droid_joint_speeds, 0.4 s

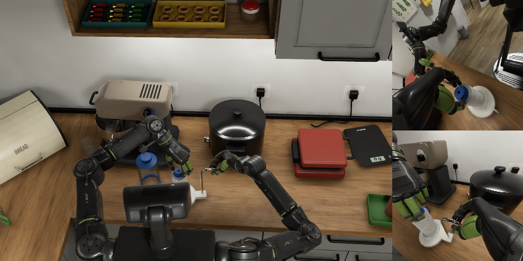R joints 45 45 -39 107 -111 60 -132, 521 -111 174, -9 64 -77, 99 14 1, 10, tips 15 34 125, 23 59 125, 7 59 125, -10 40 67, -21 39 60. L joints 87 20 -82 67 119 -83 -71, 503 25 182, 0 1 -100, 45 89 0, 40, tips 14 -19 124, 24 -73 125, 7 -76 125, -10 -41 61, -22 -39 55. Torso joints 467. Camera -603 -194 1637, 67 9 -74, 8 -100 -4

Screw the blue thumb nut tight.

[-0.01, 0.00, 0.00, 0.00, 0.00, -0.01, -0.01, 0.90, 0.000, 0.000, 0.000, 0.000, 0.000, 0.000, 0.000, 0.000, 0.000, 0.000, 0.000, 0.000, 0.000, 0.000, 0.000, 0.16, 0.46, -0.30, 0.91, -0.53, 1.06, 1.82, 0.60, 0.001, -0.003, 0.000, 0.000, 0.000, 0.000, 0.000, 0.006, 0.000, 0.000, 0.000, 0.003, 0.001, 0.000, 0.004, 0.004]
